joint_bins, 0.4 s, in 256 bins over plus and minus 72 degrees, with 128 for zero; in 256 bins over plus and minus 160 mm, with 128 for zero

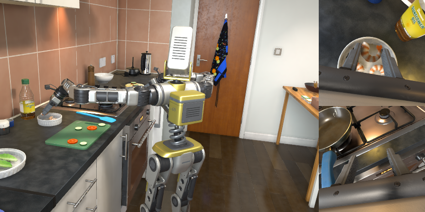R joints 93 49 -87 115 -124 50 47, 540 -87 151, 70 44 -56, 53 -85 0, 60. L joints 96 75 -98 79 -128 82 84, 465 636 70, 15 62 -77, 97 -24 0, 43. Torso joints 486. Base. Camera -1210 916 618, 80 -52 -29, -53 -85 6

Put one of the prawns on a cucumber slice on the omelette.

128 128 128 128 128 128 128 140 129 134 132 155 125 126 125 97 128 128 128 128
